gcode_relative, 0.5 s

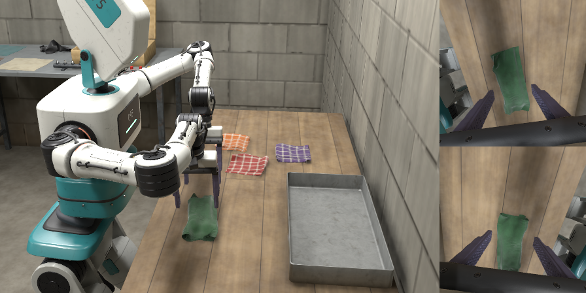R 341 -47 113, 3 16 -99, -100 -6 -4, 99. L 336 91 114, 5 -21 -98, 100 6 4, 89. Base. Camera 571 -1337 876, -12 91 -41, 99 13 0

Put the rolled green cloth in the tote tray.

T1 G91 G1 X3.3 Y54.2 Z-44.2 A-1.1 B1.9 C4.4 S118.0
T2 G91 G1 X-3.3 Y8.0 Z-42.8 A-3.3 B1.8 C4.1 S118.1
